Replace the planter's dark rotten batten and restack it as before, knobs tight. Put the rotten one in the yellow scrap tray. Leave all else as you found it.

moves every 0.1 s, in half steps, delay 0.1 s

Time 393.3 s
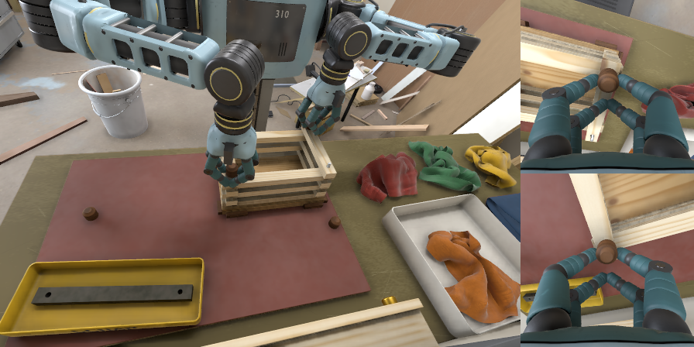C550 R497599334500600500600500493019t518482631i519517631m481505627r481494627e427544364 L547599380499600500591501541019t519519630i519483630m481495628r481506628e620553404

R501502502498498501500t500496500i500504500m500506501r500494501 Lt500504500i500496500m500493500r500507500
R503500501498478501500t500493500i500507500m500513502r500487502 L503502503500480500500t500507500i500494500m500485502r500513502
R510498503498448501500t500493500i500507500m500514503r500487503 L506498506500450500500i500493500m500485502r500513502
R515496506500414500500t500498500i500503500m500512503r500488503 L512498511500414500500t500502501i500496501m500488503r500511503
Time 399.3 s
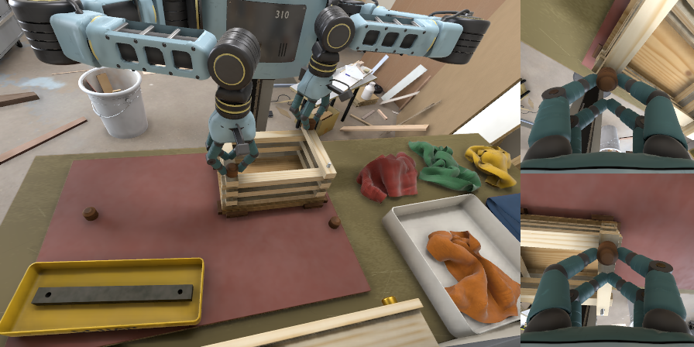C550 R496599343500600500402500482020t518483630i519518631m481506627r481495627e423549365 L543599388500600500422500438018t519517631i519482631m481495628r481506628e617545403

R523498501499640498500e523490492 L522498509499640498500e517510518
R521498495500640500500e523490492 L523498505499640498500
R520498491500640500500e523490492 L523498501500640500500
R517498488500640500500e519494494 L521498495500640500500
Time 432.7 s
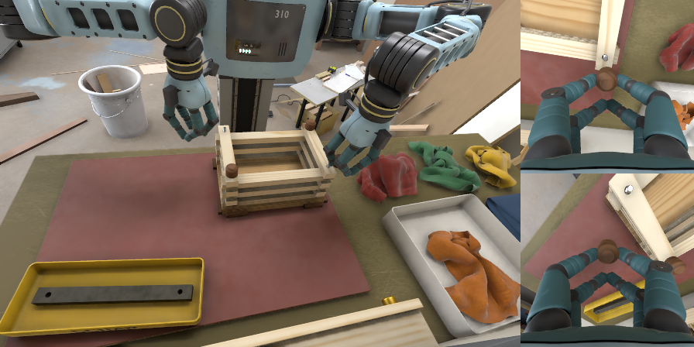C550 R476592359499600499591501457019t518484630i519518631m481505627r481494627e402549379 L556592342500600499593500536019t519517630i519482631m481494627r481506627e610538397

R575500540501452497500
R551500527501466497500
R527498516
hold
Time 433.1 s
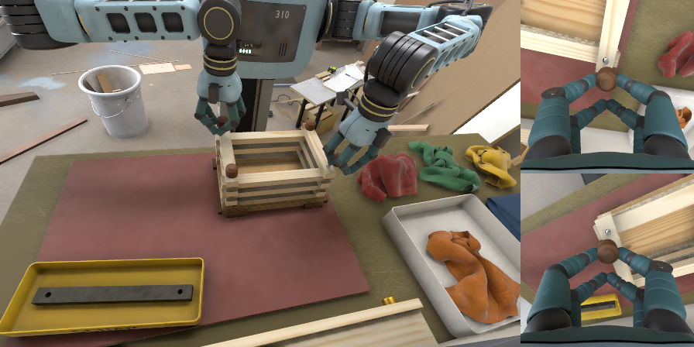C550 R489592365499600500599501485019t518484630i519518631m481505627r481494627e413548371 L556592343500600500592500539019t519517630i519482631m481494627r481506627e610538398

hold
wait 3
R498500501
hold
hold
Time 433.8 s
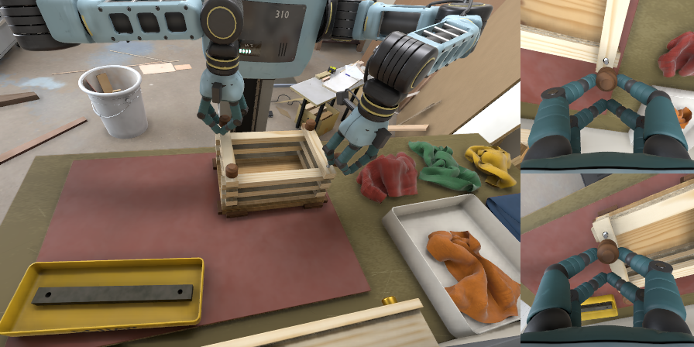C550 R489592365500600500599500486019t518484630i519518631m481505627r481494627e414548370 L556592343500600500592500539019t519517630i519482631m481494627r481506627e610538398

hold
R500504506 L498502507
R499510511 L497508510
R501514515 L494512513
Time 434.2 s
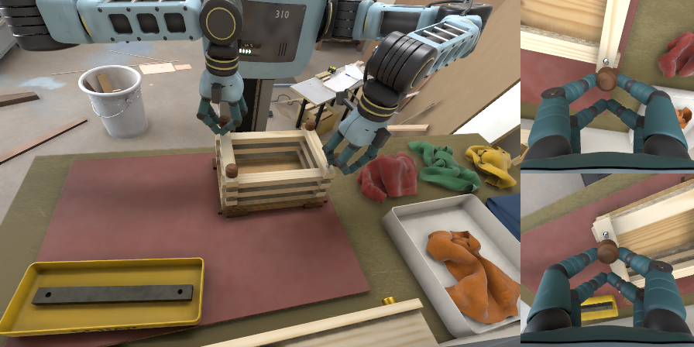C550 R489593365500600500599500486019t518484630i519518631m481505627r481494627e414548370 L556593343500600500592500539019t519517630i519482631m481494627r481506627e610538398

R501514515 L494512515t500487496i500522490
R501514515 L494512515
R500512513 L496510514
R499508511 L495508510
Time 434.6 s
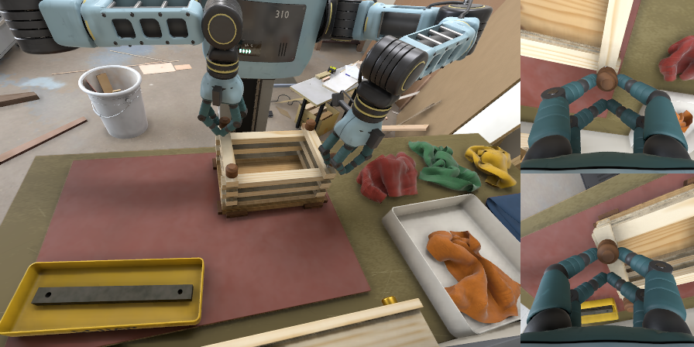C550 R489595368500600500599500486019t518484630i519518631m481505627r481494627e414549370 L555595345500600500592500539019t519517631i519482631m481494627r481506627e611539398

R500504506
L499500503
hold
hold
R501500502 L501500502
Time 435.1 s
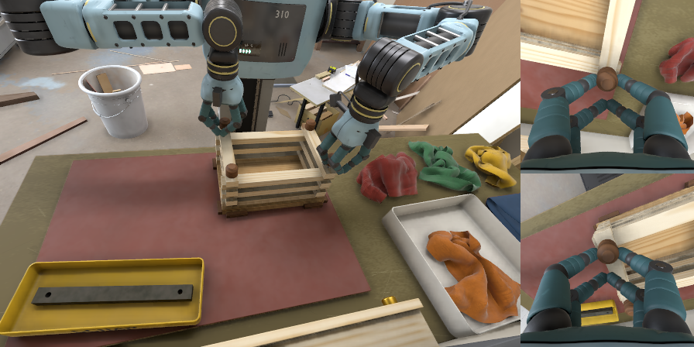C550 R489596368500600500599500486019t518484630i519518631m481505627r481494627e414550370 L555596346500600500592500539019t519517631i519482630m481494627r481506627e611540398

R501504502 L501504502
R499508503 L501508502
R499510503 L499512503
R499510503 L499512503
R501510502 L499510503
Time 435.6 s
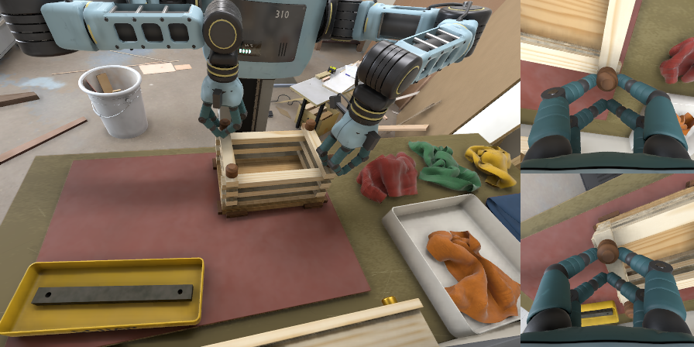C550 R489598368500600500599500486019t518484630i519518631m481505627r481494627e413550370 L555597346500600500592500539019t519517631i519482630m481494627r481506627e611540398

R501508502 L501508502
R501508502 L501508502
hold
R501504502 L501506502
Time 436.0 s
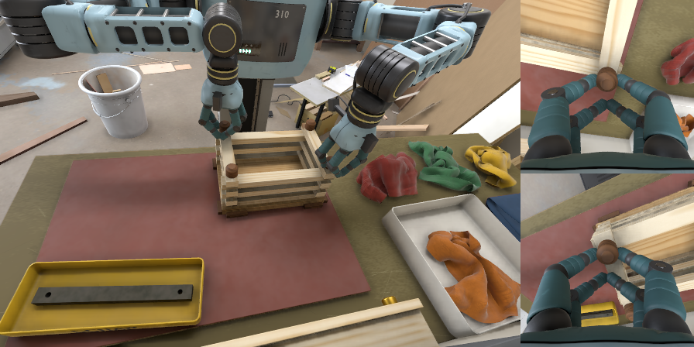C550 R489599368500600500599500486018t518483631i519518631m481505627r481494627e413551370 L555599346500600500592500539019t519517631i519482630m481494627r481506627e611541398

R501502502 L501504502
hold
L501502502
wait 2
R495502504500530500500t500515495i500475488m500489494r500512494 L496504501499530498500t500485494i500523490m500511495r500489495
R487502504500564500500m500488493r500513493 L491504499499564498500m500511494r500489494
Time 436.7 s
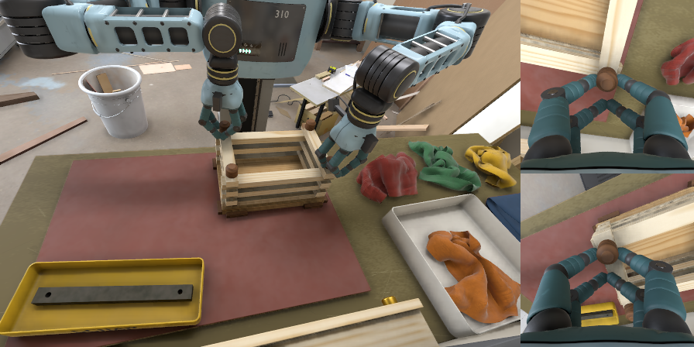C550 R489599368500600500599500486018t518483631i519518631m481505627r481494627e413551370 L555599346500600500592500539019t519517631i519482630m481494627r481506627e611541398

R482502508500600500500 L485504499500600500500i500524489
R479502513498622501500i500474488 L481504500500622500500t500485494
R481502519498636501500e484490514 L479504505500636500500
R482502523500640500500 L478502510500642500500
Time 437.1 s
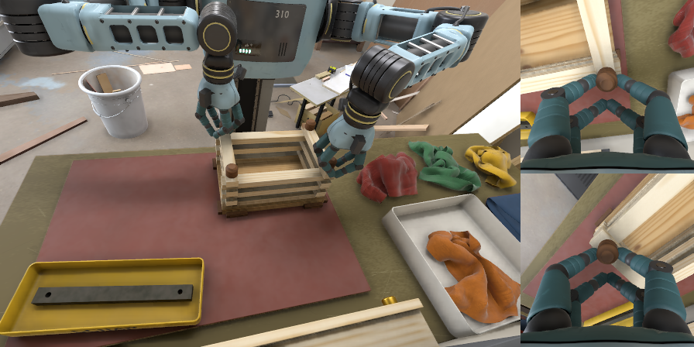C550 R487599369500600500580500440018t518483631i519518631m481505627r481494627e411551372 L552599345500600500599500490018t519516630i519482630m481494627r481506627e610542396

R487502525500642500500 L482504515500642500500e494506494
R492502526500642500500 L485504518500642500500
R499502528500642500500 L488504521500640500500
R503504528500640500500 L493504523500642500500
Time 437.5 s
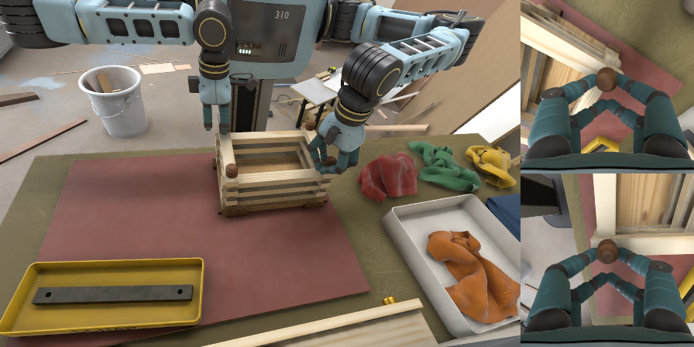C550 R485599373501600499507499400018t518483631i519518631m481505627r481494627e408549374 L549599347500600500557500418018t519516630i519482630m481494627r481506627e608543395

R508504525500640500500e515486493 L498504524500642500500
R512502523500640500500e518484490 L502504525500642500500
R517502520503642501500e523484486 L508504523500640500500
R520504516502642499500e525486485 L511504521502640499500
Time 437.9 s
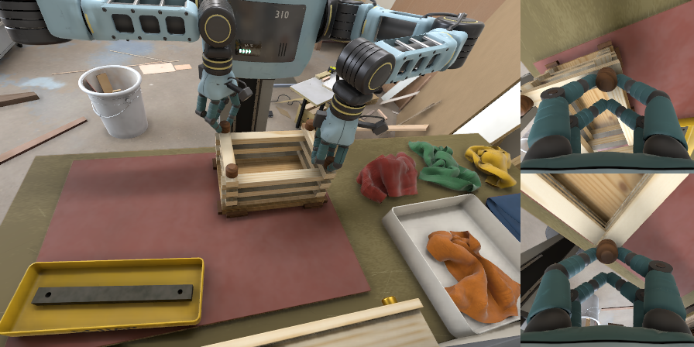C550 R486599377500600499429499429018t518483631i519517631m481505627r481494627e410547373 L548599351501600500475500403018t519516630i519482630m481494627r481506627e610545396

R523504511502642499500e525484485 L517502518502640499500
R523502507500642500500 L520502514502642499500
R523502501501642502500 L522504509500642500500
R521504495500642500500 L523504507500642500500
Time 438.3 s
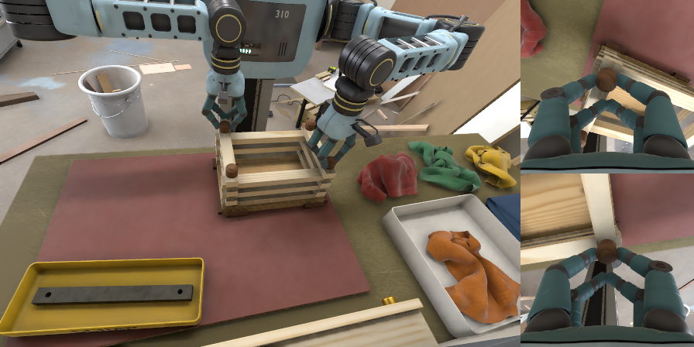C550 R491599379500600499400500507018t518483631i519517631m481505627r481494627e415544370 L550599354501600500411501455018t519516630i519482630m481494627r481506627e613546398

R520504489500640500500 L523502501502640499500e515504514
R516502486502640499500e515486495 L524502496502640499500
R513502483502642499500e514482497 L522502490502642499500
R508502480500642500500t501517493i500476488 L519502487502642499500
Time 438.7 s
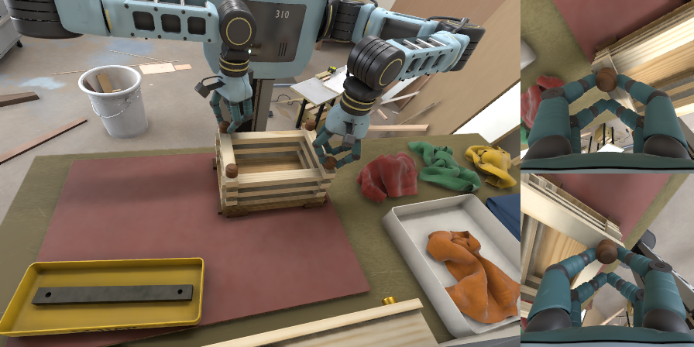C550 R494599377499600499440500580018t518482631i519517631m481505627r481494627e419542368 L554599355500600499407501538018t519517630i519482630m481494627r481506627e616548400

R503504478500642500500 L515502482499642498500
R497504478499642498500 L511502482499640498500
R490502478499642498500 L506502479499640498500
R487502479499642498500e487490511 L501502478501640497500
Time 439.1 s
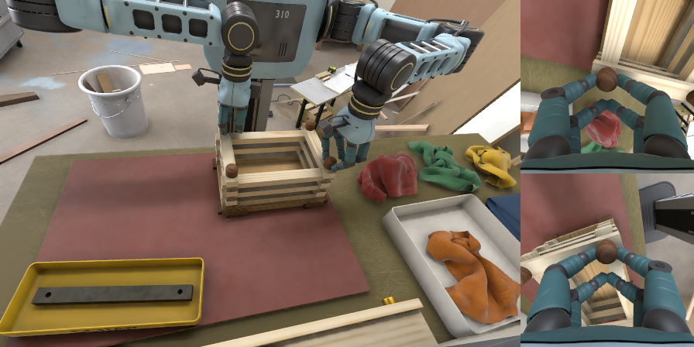C550 R495599372499600500521500598018t519482631i519516630m481505627r481494627e420539368 L557599352500600499468501595018t519517630i519482630m481494627r481506627e616549401

R482502483500642500500e483488512 L495502479501642497500
R479502488500634500500e481492513 L492504482500634500500
R484502495500594500500e484496510 L492504488500594500500
R490502501500548500500
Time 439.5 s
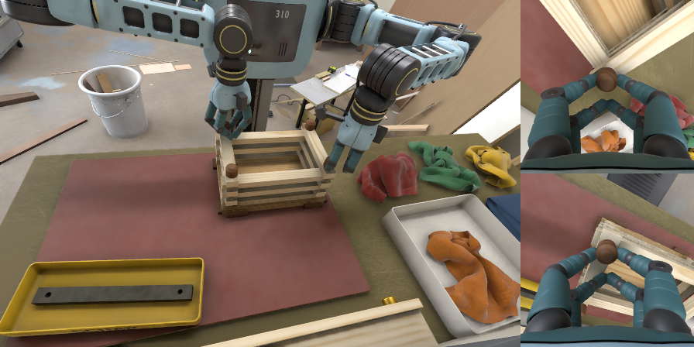C550 R493599369499600500587500549018t519483631i519517630m481505627r481494627e417537370 L557599348500600500550500586018t519517630i519482630m481494627r481506627e614550399

hold
R497502503500504500500
hold
R499500503500500500500 L499498503500500500500
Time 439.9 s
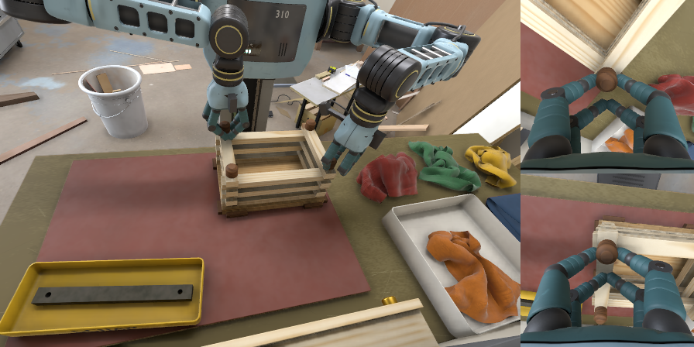C550 R492599368500600500596500529018t519483631i519517630m481505627r481494627e416537371 L556599347500600500567500574018t519517630i519482630m481494627r481506627e613550398

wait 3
R499498503
hold
hold
Rm500489493r500512493 Lm500510494r500490494
Rt500516494i500476489m500490494r500511494 Lt500486495i500523490
R499500503t500508498i500488496m500496498r500504498 L499500503t500493498i500512496m500504498r500496498
R499502504t500499500i500501500m500502500r500498500 L501502502t500501500i500499500m500498500r500502500
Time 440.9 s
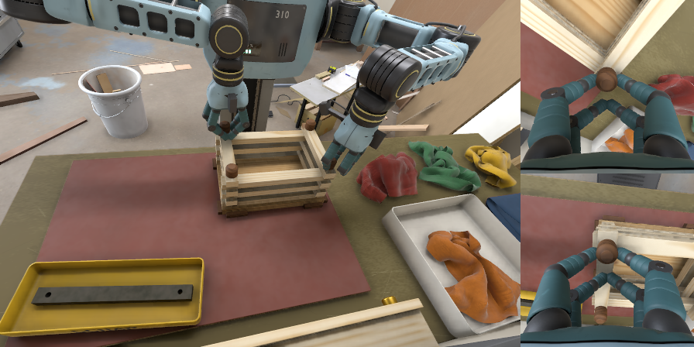C550 R492599368500600500596500529019t519483631i519517631m481506627r481494627e416537371 L556599347500600500567500574019t519517630i519482630m481494627r481506627e613550398

Rt500498500i500502500m500504500r500495500 L501504502497500499500t500502500i500498500m500495500r500505500
R499504504500498500500t500496500i500504500m500506501r500493501 L501504502497498499500t500504500i500496500m500494501r500506501
R503502503500478500500t500493500i500507500m500513502r500487502 L502502506499478498500t500507500i500493500m500488502r500513502
R508500506500450500500t500493500i500508500m500514503r500487503 L505498509500450500500t500507500i500493500m500487503r500513503
R512498511500414500500t500497500i500503500m500513503r500489503 L507496515500414500500t500503500i500498500m500488503r500512503
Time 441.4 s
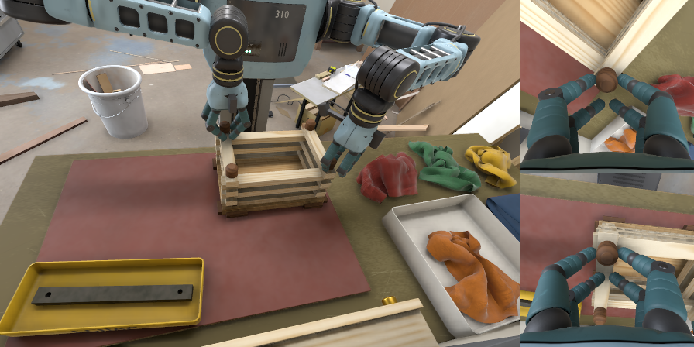C550 R492599369499600500595500533027t519478631i519521631m481512628r481487628e416537371 L557599347500600499564500577027t519521631i519478631m481488628r481512628e614551398

R516496516500386500500r500493502 L508496518498386501500m500492502r500508502
R513496521500370500500r500496501 L503498522498370501500
R510498524500364500500e510506492 L499498523498364501500m500497501
R506500523500360500500e509506495 L495498523500360500500m500499501r500501501e506490504
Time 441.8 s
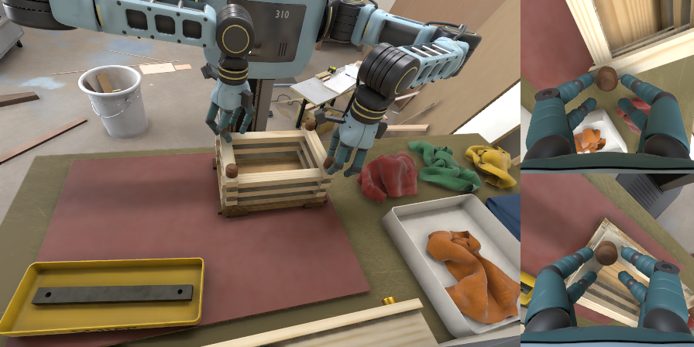C550 R494599371499600500558500581034t519475631i519525631m481524631r481477631e418539369 L558599350501600499508501600033t519524631i519475631m481477630r481524630e616550400

R502500525500360500500e503510495 L491498522501360502500
R498498524500360500500e499512496 L486498520499360503500
R491498524500360500500e494514500 L481500519498360501500
R486498522500360500500e489514504 L479500513500360500500
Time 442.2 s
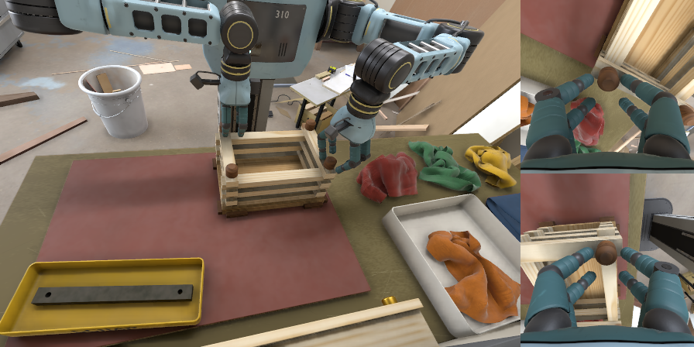C550 R495599375499600500477500597034t519475631i519525631m481524631r481476631e419540368 L556599353500600499430501571033t519524631i519475631m481475631r481525631e616549401

R484500520500362500500e485516505 L476500510500360500500
R480500515500362500500e484516508 L475498502500360500500
R479500511501360502500e479518507 L476498498498360501500
R477500506501360502500e476516510 L478500493498360501500
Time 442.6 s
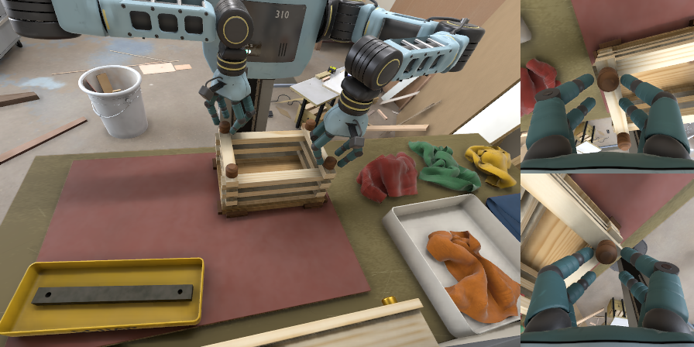C550 R492599378500600499411500546034t519475631i519525631m481524631r481476631e417543369 L553599355501600500400501494033t519524631i519475631m481476631r481525631e614547399

R477500501501360502500e474516511 L480500490498360501500
R477500495501360502500e477516512 L485500486500360500500
R478500491500360500500e475516515 L488498483500360500500
R481500487500360500500e479516513 L493498479498360501500
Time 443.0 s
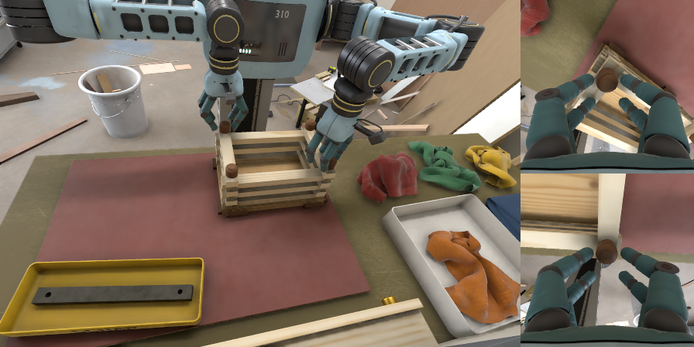C550 R488599378499600499407499463034t519475631i519525631m481524631r481476631e413546371 L549599353501600500440501420033t519524631i519475631m481476631r481525631e611546397

R484500484500360500500e485512511 L497498480498360501500
R490498482501360502500 L502500480498362501500
R495498480501360502500 L506500481498362501500
R501498478500360500500 L511500484498360501500
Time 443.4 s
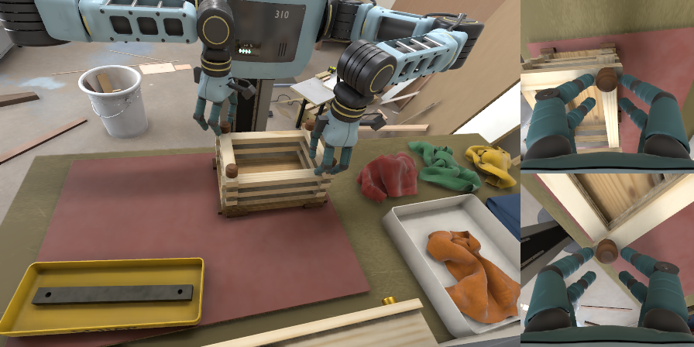C550 R485599375500600499467499405034t519475631i519525631m481524631r481476631e409548373 L548599349501600500521500402033t519524631i519475631m481476631r481525631e609545395

R505500477500360500500 L516498484498360501500
R510500480500362500500e510504492 L520498489498360501500
R513500483500362500500 L523498492500360500500
R517498488500360500500 L525498498500360500500e510488511
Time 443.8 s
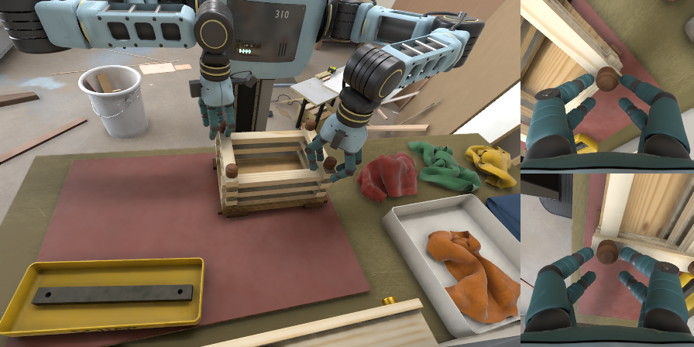C550 R486599371500600500550500413034t519475631i519525631m481524631r481476631e410550373 L550599346500600500587500452033t519524631i519475631m481476631r481525631e609544395

R521498493500360500500 L522498503498362501500
R518500496498390501500 L517498507498390501500
R511500501498436501500 L510498505500436500500
hold
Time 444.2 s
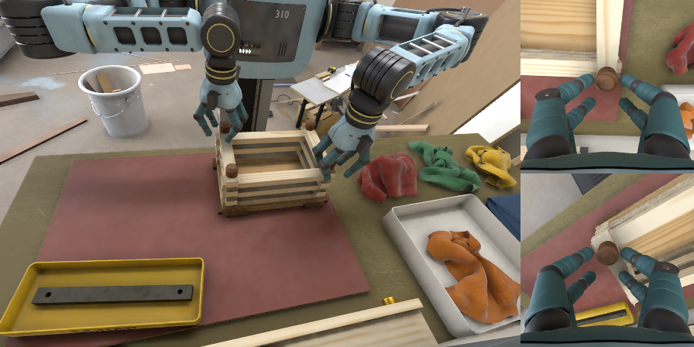C550 R489599369500600500597500477034t519475631i519525631m481524631r481476631e413551370 L554599345500600499595500531033t519524631i519475631m481476631r481525631e611542397

hold
L499500503
hold
hold
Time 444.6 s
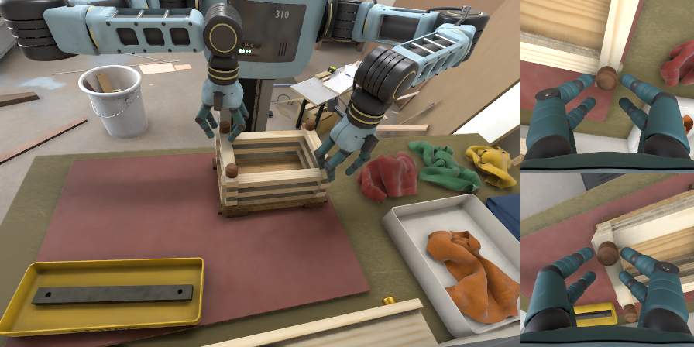C550 R489599369500600500599500488034t519475631i519525631m481524631r481476631e414551370 L555599346500600500591500541033t519524631i519475631m481476631r481525631e611542398

hold
L499500503
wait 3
Rt500507500i500493500m500493500r500506500 Lt500494501i500506501m500505500r500493500
Rt500502500i500497500m500497500r500503500 Lt500490501i500510501r500490500
Rt500508498i500489497m500489497r500511497 Lt500493500i500510500m500505500r500495500
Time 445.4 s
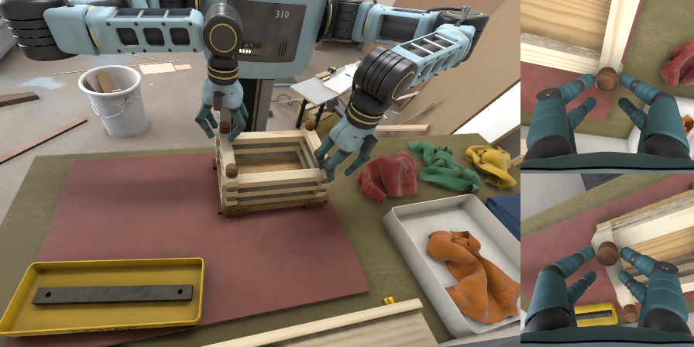C550 R489599369500600500599500487028t519478631i519522631m481522631r481478631e414551370 L555599346500600500591500540028t519522631i519478631m481477631r481522631e611542397

Rt500505500i500500501m500495500r500504500 Li500506500m500505500r500494500
Ri500501500r500504500 Lt500500499i500501499m500505500
Rt500498501m500498502r500502502 L499500503t500497499i500504498m500501499r500498499
Rt500501499i500498499m500500501r500499500 Lt500490497i500514495m500509496r500490496
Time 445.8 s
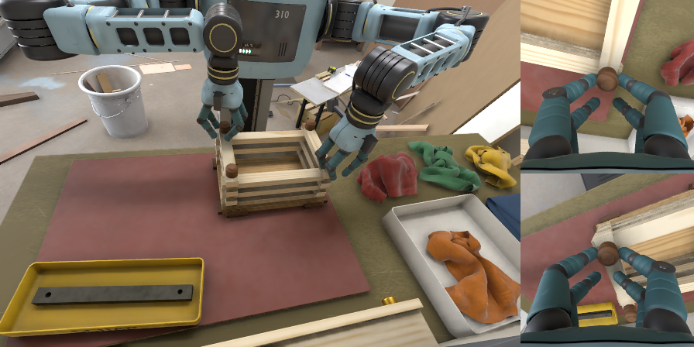C550 R489599369500600500599500487024t519482631i519522631m481516631r481483630e414551370 L555599346500600500591500540022t519519632i519481632m481483631r481515631e611542397

Rt500507497i500487496m500491496r500508497 Lt500484494i500522491m500517492r500482492
Rt500515494i500478492m500482491r500517492 Lt500481492i500527488m500522490r500479489
Rt500518493i500475490m500478489r500522490 Lm500516493r500485492
R499498503500506500500m500484492r500516492 L498498501498506501500r500489494
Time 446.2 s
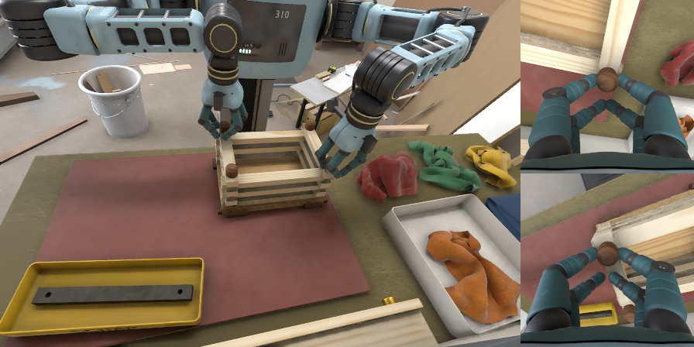C550 R489599369500600500599500487021t519483630i519519630m481506627r481493627e414551370 L555599346500600500592500540019t519517631i519482631m481493627r481505627e611542397

R494498502500534500500m500489494r500512494 L494498500500534500500t500483493
R489498504500566500500t500516494 L489498498500566500500
R484498508500602500500 L483498499500602500500
R481498513500624500500t500511496i500483494m500496498r500505498e479492513 L477498501500624500500
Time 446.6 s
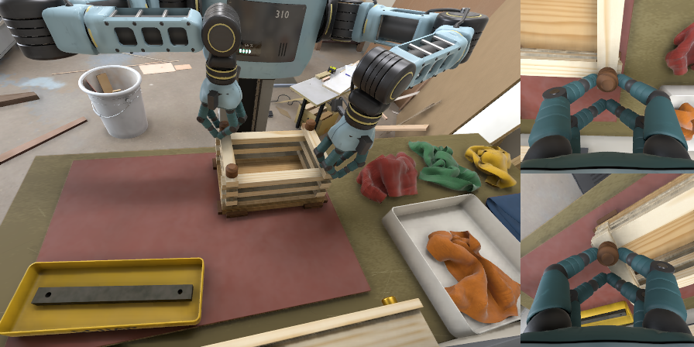C550 R488599369500600500593500463020t519483630i519519630m481505626r481494627e413551370 L554599345500600500599500516018t519517631i519482631m481493627r481505627e611542397

R482498517499636498500t500512496i500481493m500493497r500507497e482488515 L477498506500636500500
R486498520499640498500t500514495i500478491m500491496r500509496e486486513 L478498510500638500500
R491498522500640500500t500515494i500476489m500489494r500512494 L480498515500640500500
R494498525500640500500 L483498518499640498500e497504497
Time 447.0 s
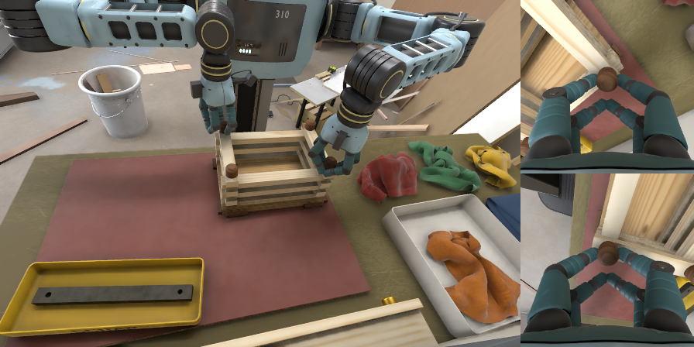C550 R486599372500600499536499407020t519483630i519519631m481505627r481494627e410550373 L550599346500600500579500439018t519517631i519482631m481494627r481505627e609544395

R500498525500640500500 L489498523501640497500e499502498
R504498524499640498500i500476490 L491498524501640497500e503502501
R508498523499640498500 L498498526502640499500e508506506
R511498521499642498500 L502498525500640500500
